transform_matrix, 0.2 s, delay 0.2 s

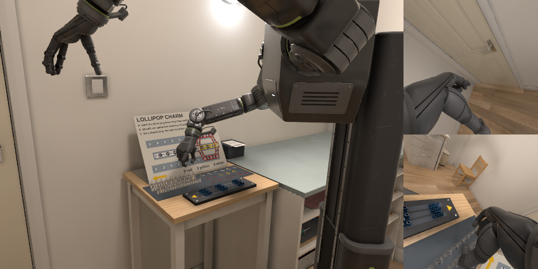R 368 -354 91, -1 0 -100, 40 92 0, 26, tips 13 12 92, 13 65 92, 5 37 61, -8 34 55, -18 33 50. L 568 70 461, 0 0 -100, -100 0 0, 81, tips 13 10 103, 18 -89 104, 3 -89 105, -11 -90 102, -24 -88 86. Base. Camera 238 682 466, 7 -97 -23, -100 -8 1
right matrix: -0.918 0.395 -0.010 0.368 0.395 0.918 0.000 -0.354 0.009 -0.004 -1.000 0.091; gripper: 0.026; thumb: 0.013 0.012 0.092; index: 0.013 0.065 0.092; middle: 0.005 0.037 0.061; ring: -0.008 0.034 0.055; little: -0.018 0.033 0.050
left matrix: 0.000 -1.000 -0.002 0.568 -1.000 0.000 0.002 0.070 -0.002 0.002 -1.000 0.461; gripper: 0.081; thumb: 0.013 0.010 0.103; index: 0.018 -0.089 0.104; middle: 0.003 -0.089 0.105; ring: -0.011 -0.090 0.102; little: -0.024 -0.088 0.086
base: 0.000 0.000 0.000

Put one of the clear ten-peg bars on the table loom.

right matrix: -0.729 0.684 -0.001 0.412 0.684 0.729 -0.002 -0.355 0.000 -0.002 -1.000 0.076; gripper: 0.021; thumb: 0.013 0.016 0.090; index: 0.013 0.063 0.091; middle: 0.005 0.036 0.061; ring: -0.009 0.034 0.056; little: -0.017 0.033 0.050
left matrix: 0.000 -1.000 -0.001 0.569 -1.000 0.000 0.001 0.070 -0.001 0.001 -1.000 0.461
